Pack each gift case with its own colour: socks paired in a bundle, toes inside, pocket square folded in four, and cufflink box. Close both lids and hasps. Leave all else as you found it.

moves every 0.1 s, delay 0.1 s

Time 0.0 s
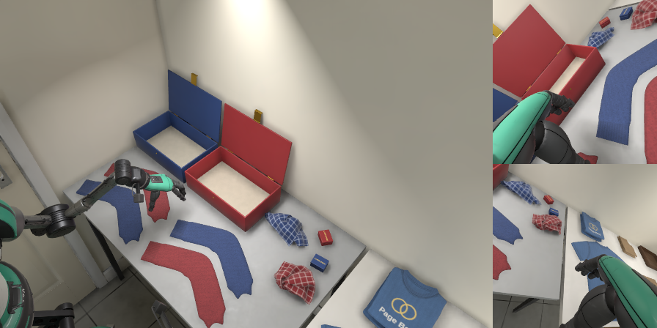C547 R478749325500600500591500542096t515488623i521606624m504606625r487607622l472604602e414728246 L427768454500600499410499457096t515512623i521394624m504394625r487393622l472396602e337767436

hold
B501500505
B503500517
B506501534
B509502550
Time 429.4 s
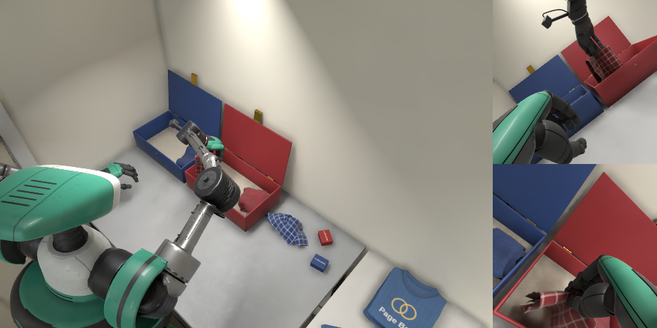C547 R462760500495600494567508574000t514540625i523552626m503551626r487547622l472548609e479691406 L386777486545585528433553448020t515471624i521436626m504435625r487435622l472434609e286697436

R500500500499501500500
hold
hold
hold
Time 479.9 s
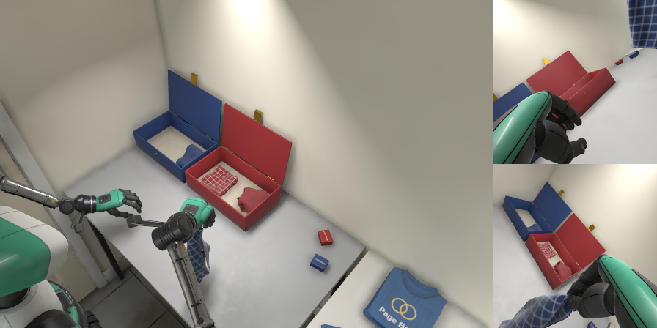C547 R464712395505598520523480595000t513541625i517552626m504548626r488547622l473549609e485699287 L396777451551585515422553468020t515471624i521436626m504435625r487435622l472434609e286698431

hold
hold
hold
hold
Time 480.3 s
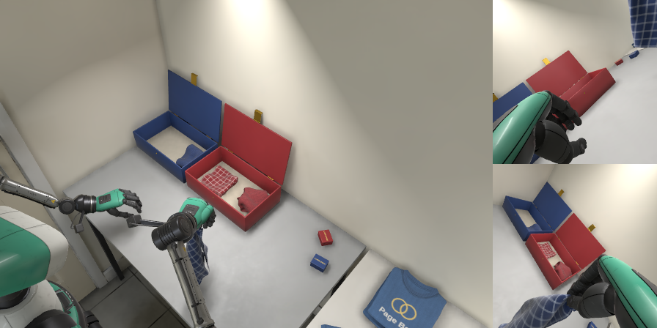C547 R464712395505598520523480595000t513541625i517552626m504548626r488547622l473549609e485699287 L396777451551585515422553468020t515471624i521436626m504435625r487435622l472434609e286698431

hold
hold
hold
hold
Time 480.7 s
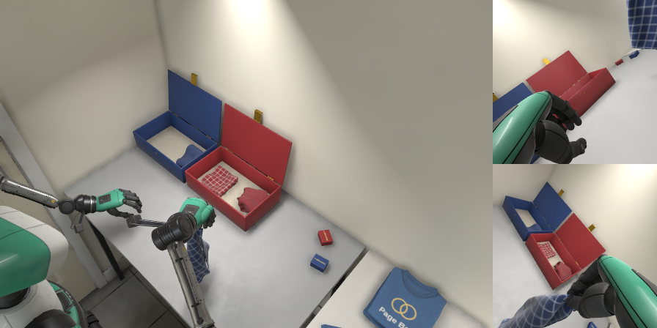C547 R464712395505598520523480595000t513541625i517552626m504548626r488547622l473549609e485699287 L396777451551585515422553468020t515471624i521436626m504435625r487435622l472434609e286698431

hold
hold
hold
hold
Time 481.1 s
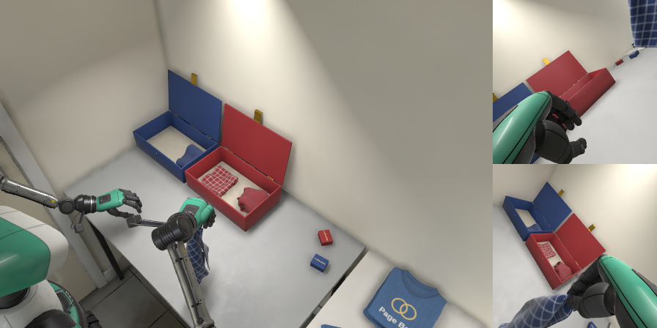C547 R464712395505598520523480595000t513541625i517552626m504548626r488547622l473549609e485699287 L396777451551585515422553468020t515471624i521436626m504435625r487435622l472434609e286698431

hold
hold
hold
hold
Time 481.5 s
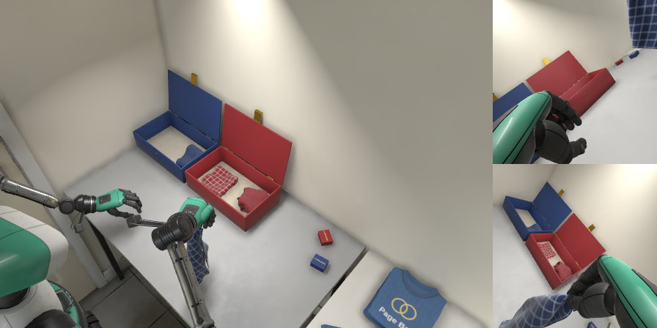C547 R464712395505598520523480595000t513541625i517552626m504548626r488547622l473549609e485699287 L396777451551585515422553468020t515471624i521436626m504435625r487435622l472434609e286698431

hold
hold
hold
hold
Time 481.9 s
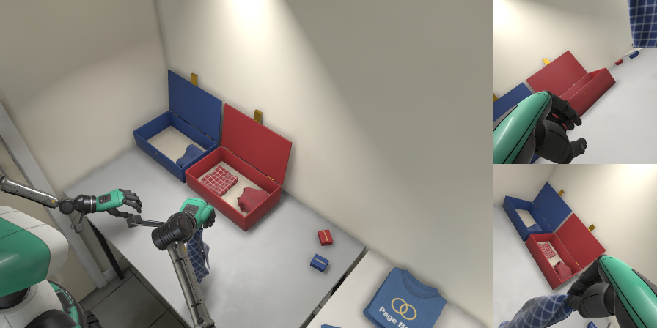C547 R464712395505598520523480595000t513541625i517552626m504548626r488547622l473549609e485699287 L396777451551585515422553468020t515471624i521436626m504435625r487435622l472434609e286698431

hold
hold
hold
hold
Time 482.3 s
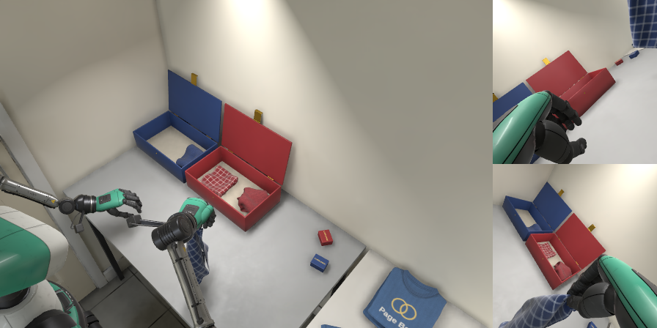C547 R464712395505598520523480595000t513541625i517552626m504548626r488547622l473549609e485699287 L396777451551585515422553468020t515471624i521436626m504435625r487435622l472434609e286698431

hold
hold
hold
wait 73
Le494506497
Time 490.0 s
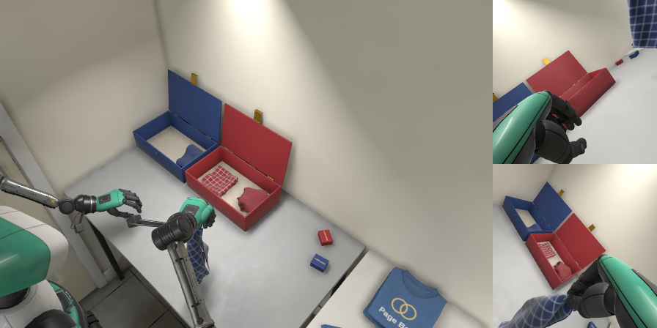C547 R464712395505598520523480595000t513541625i517552626m504548626r488547622l473549609e485699287 L396777451551585515422553468020t515471624i521436626m504435625r487435622l472434609e286698431

hold
L501499500499500500500t500505500i500495500m500495500r500495500l500494500e495510497
R501499501499501498500 L503499499498500499500t500508500i500492500m500492500r500492500l500492500e495509498
R502500502498501496500 L505497498496499498500l500493500e496512498
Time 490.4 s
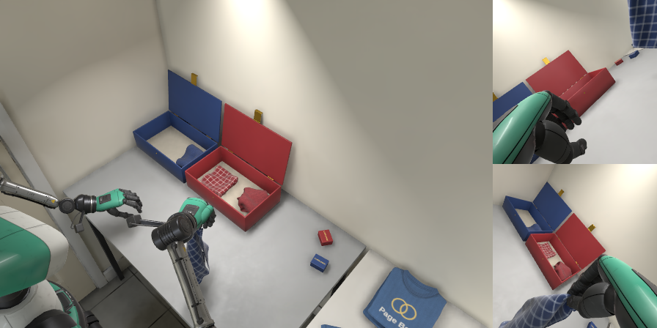C547 R464711395505598520523480595000t513541625i517552626m504548626r488547622l473549609e485699287 L397776451551585514422553468025t515473624i521433626m504433625r487433622l472430609e284700430

R502500504497501495500 L506497498494499498500e499508500
R502499504497501494500 L508496498493499498500
R503499504497502493500 L509497497492499497500
R503499504497502493500 L510496496492499497500
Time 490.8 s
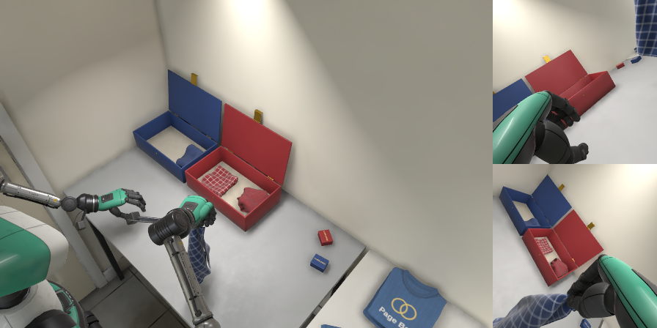C547 R465711396513598516523482596000t513541625i517552626m504548626r488547622l473549609e485698290 L400775450554584508424552462036t515478624i521428626m504427625r487428622l472425609e283704430

R503499505497502492500 L510495496491499497500
R503500505496502492500 L511495496490499496500
R504501506495502491500 L512495496490499496500
R504500506495502490500 L513496496489499496500
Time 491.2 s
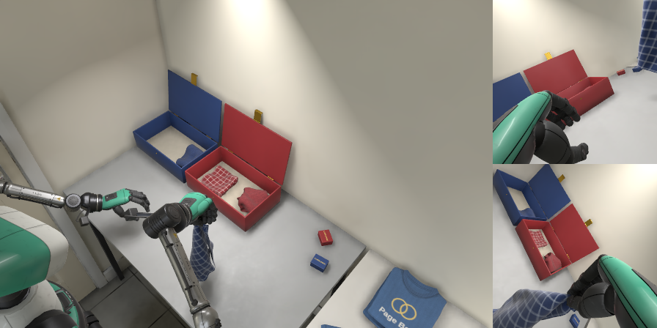C547 R467711398523597510524484596000t513541625i517552626m504548626r488547622l473549609e485695295 L404773448558582498427551454036t515479624i521428626m504427625r487427622l472425609e283709430

R505499506496502490500 L513495496489499496500
R505500506496503490500 L514495496488499496500
R505500507495503490500 L515494495488499495500
R505500507494503489500 L516494494487499495500
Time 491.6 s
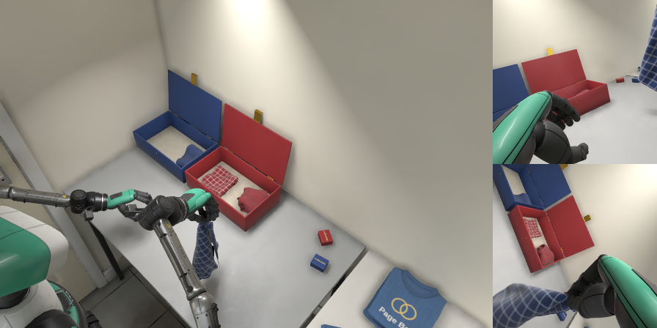C547 R469711400536593503525487596000t513541625i517552626m504548626r488547622l473549609e484693301 L410771445562577486430546445036t515479624i521428626m504427625r487427622l472425609e283719429

R505500507495502489500 L516495494487499495500
R505500507495502488500 L516494494487499495500
R505500507495503488500 L516494493487498495500
R505500507494503488500e494490518 L516494494486498495500
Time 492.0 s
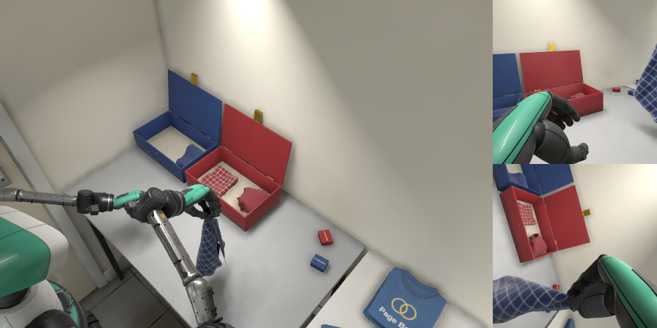C547 R472711403550586495527491596000t513541625i517552626m504548626r488547622l473549609e483690308 L417769442568568474434541436036t515479624i521428626m504427625r487427622l472425609e286726430

R505500508494503489500e494490516 L516494494486498495500
R506501508495503489500e493490516 L516494495487499495500
R506502507495503489500 L515495494487499495500
R506500507495502488500 L515494494487499495500
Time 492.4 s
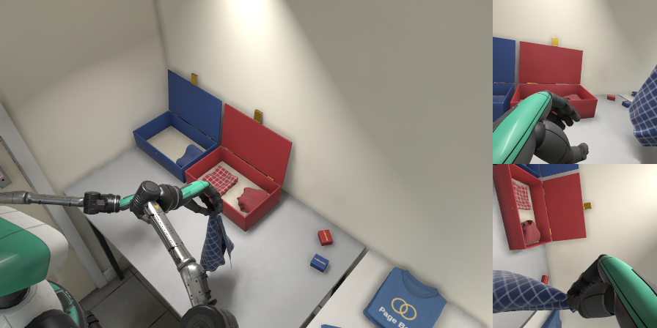C547 R475711405562577486530494595000t513541625i517552626m504548626r488547622l473549609e481686315 L423766440573558463438532428036t515479624i521428626m504427625r487427622l472425609e290732432

R505501507494502489500 L515495494487498496500
R505500507495502489500 L515495494487498496500
R505501506495503489500 L515495494488499495500
R505500506495503490500 L514495495488499495500
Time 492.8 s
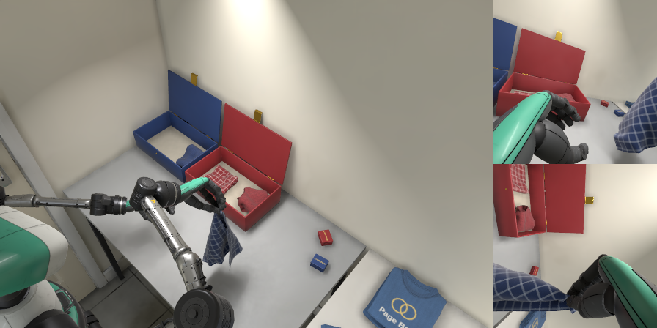C547 R478711408573565478532496595000t513541625i517552626m504548626r488547622l473549609e478684321 L430764437577545455442522422036t515479624i521428626m504427625r487427622l472425609e295737432

R505501506495502490500 L514495495489499496500
R505500506496502491500 L513496495489499496500
R504501505496502491500 L512496494490499496500
R504500505496502491500 L511496495490498496500
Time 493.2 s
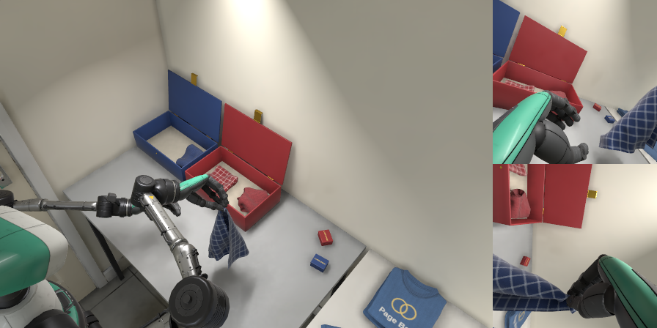C547 R480711410579554471535498594000t513540625i517552626m504548626r488547622l473549609e475682327 L435762435580533450444513418036t515479624i521428626m504427625r487427622l472425609e299743432

R503501504496501492500 L511496496491498497500
R504501504497501493500 L510497496492499497500
R503501504497501494500 L509497496493500497500
R503501503497501495500 L508498497493499498500
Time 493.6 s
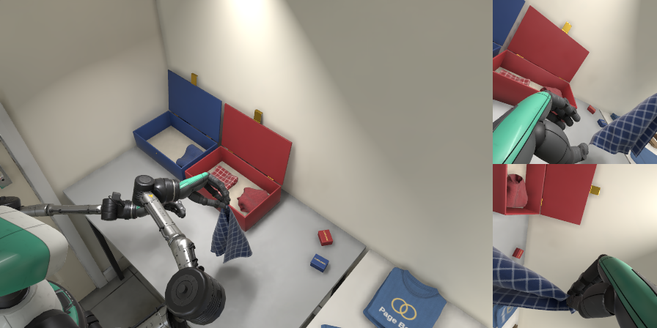C547 R482711412584543467537499593000t513540625i517552626m504548626r488547622l473549609e473682331 L440760433582523448445505416036t515479624i521428626m504427625r487427622l472425609e303749431

R502500503498501495500 L506497497494499498500
R502499502499501496500 L504498497
L502499499498500499500
hold
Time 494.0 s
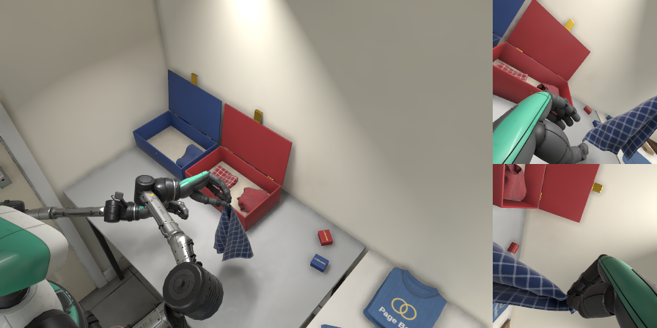C547 R483711413586537465538499592000t513540625i517552626m504548626r488547622l473549609e472681333 L442759431583518447446501416036t515479624i521428626m504427625r487427622l472425609e305752430

hold
hold
hold
hold
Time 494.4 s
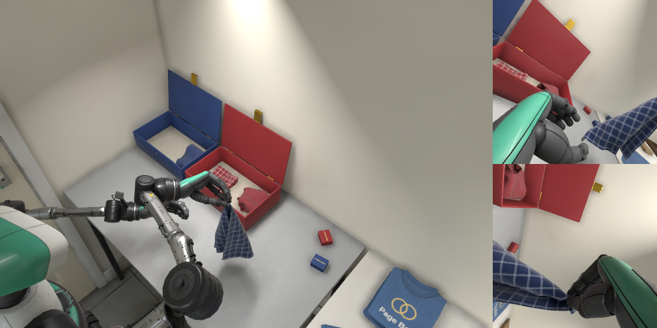C547 R483711413586537465538499592000t513540625i517552626m504548626r488547622l473549609e472681333 L442759432583517447446500416036t515479624i521428626m504427625r487427622l472425609e305752430

R500501499
hold
hold
hold
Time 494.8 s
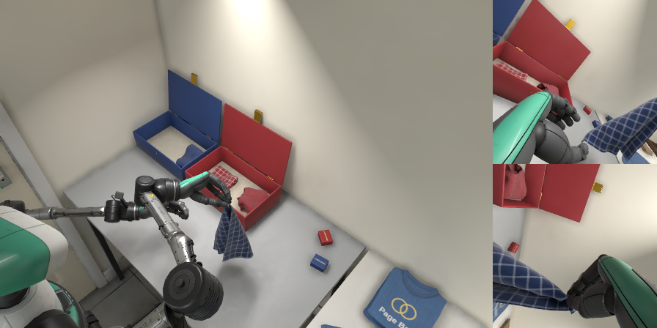C547 R483712412586537465538499592000t513540625i517552626m504548626r488547622l473549609e472682333 L442759432583517447446500416036t515479624i521428626m504427625r487427622l472425609e305752430

hold
hold
hold
hold
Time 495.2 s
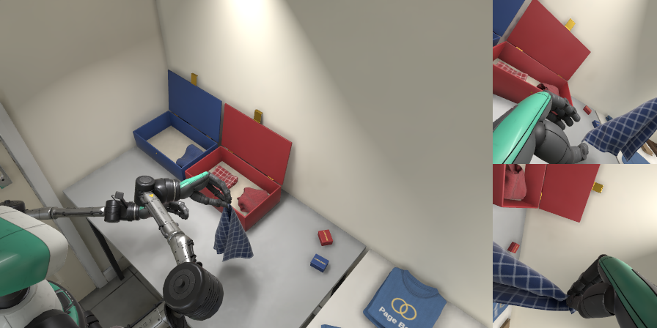C547 R483712412586537465538499592000t513540625i517552626m504548626r488547622l473549609e472682333 L442759432583517447446500416036t515479624i521428626m504427625r487427622l472425609e305752430

hold
hold
hold
hold
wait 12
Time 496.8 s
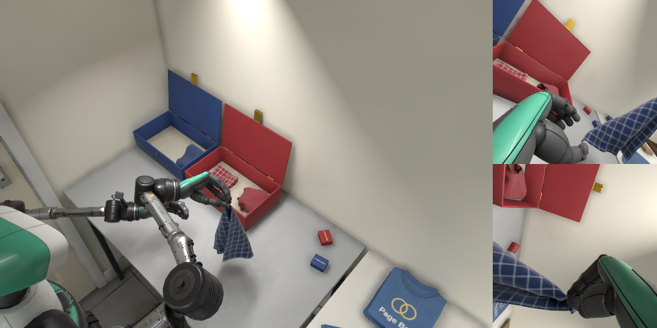C547 R483712412586537465538499592000t513540625i517552626m504548626r488547622l473549609e472682333 L442759432583517447446500416036t515479624i521428626m504427625r487427622l472425609e305752430

hold
hold
hold
hold
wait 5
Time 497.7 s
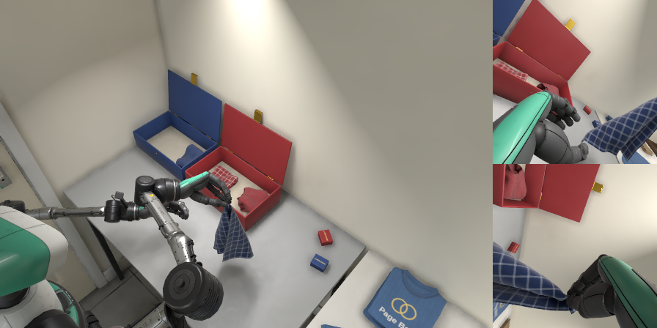C547 R483712412586537465538499592000t513540625i517552626m504548626r488547622l473549609e472682333 L442759432583517447446500416036t515479624i521428626m504427625r487427622l472425609e305752430

hold
hold
hold
hold
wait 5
